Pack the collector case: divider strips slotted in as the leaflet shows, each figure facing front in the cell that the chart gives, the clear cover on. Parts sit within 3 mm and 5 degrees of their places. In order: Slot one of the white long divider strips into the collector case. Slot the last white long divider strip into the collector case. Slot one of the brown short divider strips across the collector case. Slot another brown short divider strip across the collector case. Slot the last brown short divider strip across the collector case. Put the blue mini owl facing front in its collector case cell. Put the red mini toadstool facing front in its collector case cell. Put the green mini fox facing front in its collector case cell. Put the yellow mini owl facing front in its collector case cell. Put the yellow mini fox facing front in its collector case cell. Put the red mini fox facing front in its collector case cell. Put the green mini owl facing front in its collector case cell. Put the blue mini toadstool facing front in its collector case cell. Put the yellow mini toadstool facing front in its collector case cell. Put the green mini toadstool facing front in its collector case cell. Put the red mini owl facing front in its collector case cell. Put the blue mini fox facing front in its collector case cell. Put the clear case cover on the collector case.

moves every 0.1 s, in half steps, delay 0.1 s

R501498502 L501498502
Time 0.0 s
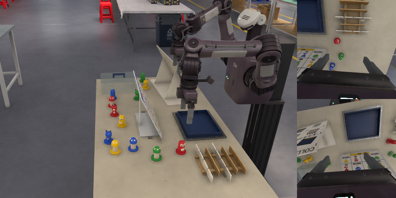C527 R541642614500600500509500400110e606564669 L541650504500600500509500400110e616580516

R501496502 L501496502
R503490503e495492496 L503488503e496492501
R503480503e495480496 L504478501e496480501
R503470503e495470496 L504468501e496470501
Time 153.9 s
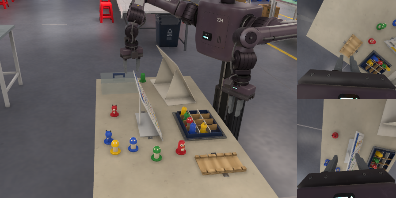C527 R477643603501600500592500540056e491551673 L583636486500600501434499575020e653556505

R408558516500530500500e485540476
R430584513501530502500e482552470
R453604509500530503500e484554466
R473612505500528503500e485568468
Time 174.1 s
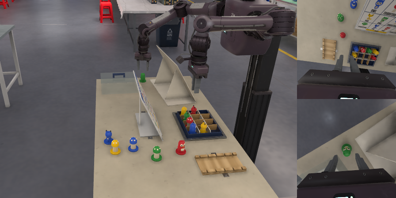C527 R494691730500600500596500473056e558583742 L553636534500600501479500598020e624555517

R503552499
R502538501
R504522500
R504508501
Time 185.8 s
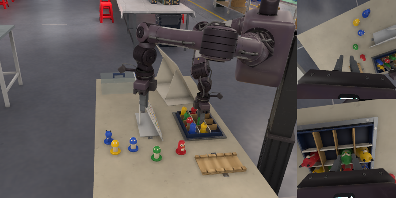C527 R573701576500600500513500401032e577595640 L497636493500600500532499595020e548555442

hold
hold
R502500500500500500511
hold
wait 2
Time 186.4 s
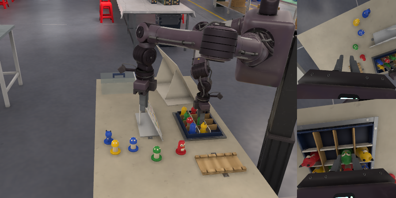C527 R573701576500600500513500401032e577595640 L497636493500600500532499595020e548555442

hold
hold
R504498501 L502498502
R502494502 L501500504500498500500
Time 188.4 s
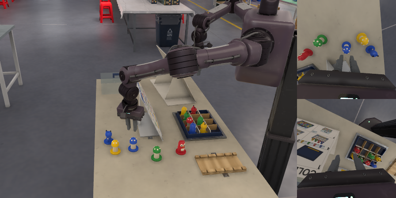C527 R569651632500600499562499421043e626561674 L484683524506598519405500531020e528578465

R496438611502470500500e542480498 L504506499500496500500
R496440609502472500500e528474495 L502498500500498500500
R496452598502474500500e515470493
R495472580502476500500e501476494
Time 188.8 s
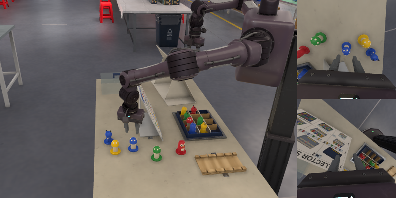C527 R568638656500600499577499437043e638558674 L484685524505598520403500525046e528580465

R497490560502478500500e491486496
R499504537502484500500
R502510520502490500500
R503510507502494500500
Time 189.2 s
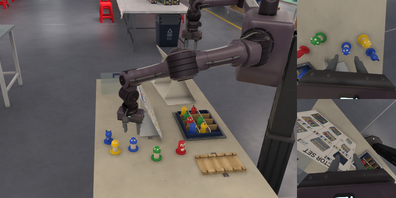C527 R566635671500600499586499450043e639555673 L484685524505598520403500525050e528580465

R502506500
hold
hold
hold
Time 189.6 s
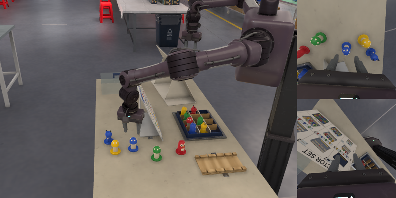C527 R566636672500600500588499452043e639555673 L484685524505598520403500525050e528580465

hold
L502500498
R501498496
hold
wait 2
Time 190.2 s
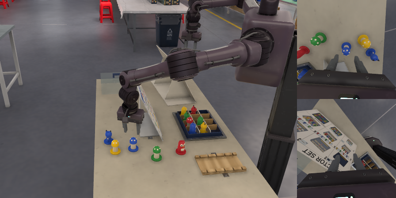C527 R566636671500600500588500452043e639555673 L484685524505598520403500525050e528580465

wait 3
L502502500
L502508500
L502516502
L505526503
L507534507
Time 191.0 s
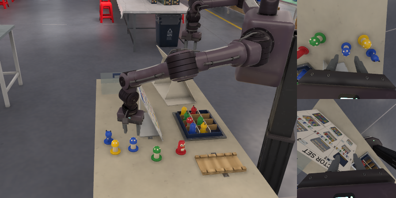C527 R566636671500600500588500452043e639555673 L484687524505598520403500525050e528581466

L505540507
L505542507
L505540507e495518525
L503532506
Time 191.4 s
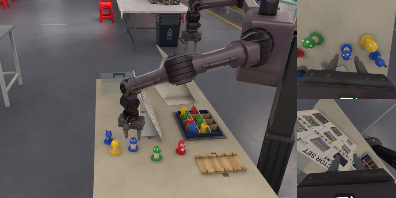C527 R566636671500600500588500452043e639555673 L485696526506598520403500525050e527586469

L503524504500500500479
L502514502
L502506500
hold
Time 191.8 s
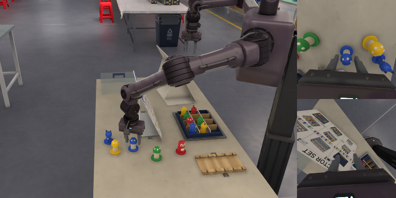C527 R566636671500600500588500452043e639555673 L485702528506598520403500525045e526589473

hold
hold
L504498499500500502493
L504498499500500502504
hold
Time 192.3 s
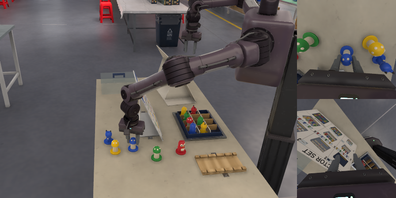C527 R566636671500600500588500452043e639555673 L485702528505598520403500525034e526589472

L500500498
hold
L502498498
L502494498
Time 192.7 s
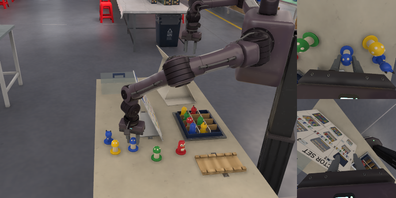C527 R566636671500600500588500452043e639555673 L485702528505598520403500525034e526589472

L502488498
L502468500500504500500
L504444499500510500500
L504416499498516500500
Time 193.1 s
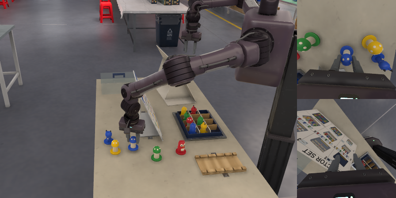C527 R566636671500600500588500452043e639555673 L485699527505598520404500527034e527587471

L507394497498522500500e499442486
L518382497498530502500e507434480
L533384494498534502500
L559402491496538501500
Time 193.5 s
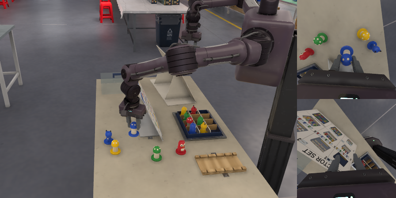C527 R566636671500600500588500452043e639555673 L487677527507598518409499542034e528575465

L583424489496540499500
L605454486498538498500
L620480490498536500500
L626504501498536500500e514498477
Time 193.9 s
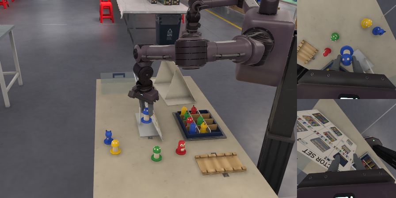C527 R566636671500600500588500452043e639555673 L504660525510599513425499567034e533567456

L627518513500534498500e500498502
L620524535500534498500e481502530
L610528557500534498500
L596530576500534498500
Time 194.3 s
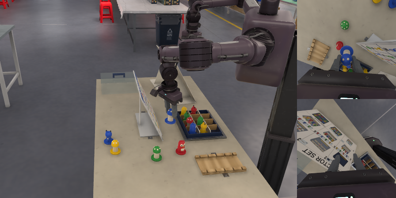C527 R566636671500600500588500452043e639555673 L531663529513599509446500584034e534567455

L584528592500532498500
L574526604500530498500
L567526610502530498500e470518644
L563526610502530498500
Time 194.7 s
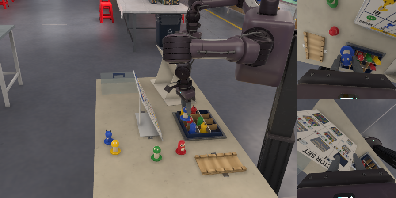C527 R566636671500600500588499452043e638555673 L550670549516599504469501595034e523571481

L559524611502530498500
L559526607502530498500
L555532600502528498500
L544538581504524497500e533526600
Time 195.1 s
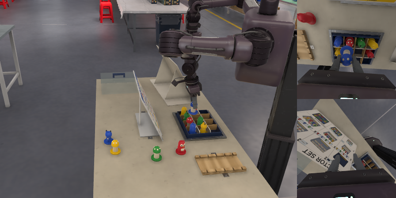C527 R566636672500600500588500452043e639555673 L563676574519598500492502600034e523577513

L534544561504522497500
L521542537504518497500
L511534516502512500500
L505522503
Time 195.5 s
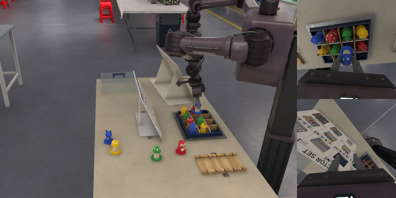C527 R566636672500600500588500452043e639555673 L571686589521598498509500600034e530583530

L500510498
L502502498
L502500498
hold
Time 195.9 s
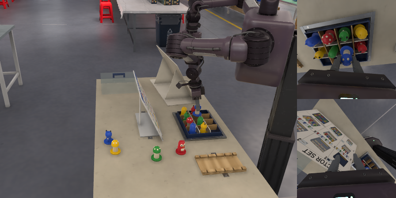C527 R566636671500600500588500452043e639555673 L571689590520598498511500599034e531585532

hold
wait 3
L499498496
hold
hold
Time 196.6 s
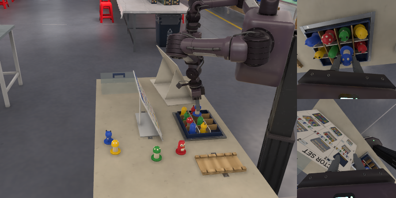C527 R566636671500600500588500452043e639555673 L571689590520598498511500599034e531585532

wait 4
L502502498
L504508497
L504516499
L502524500
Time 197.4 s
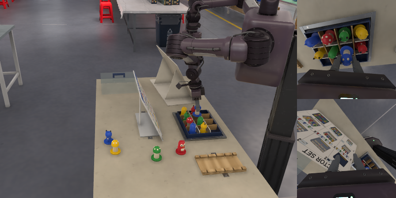C527 R566636671500600500588500452043e639555673 L571690590521598498511500599034e531585532

L502532498
L502536498500500500500
L500532498
L502526498
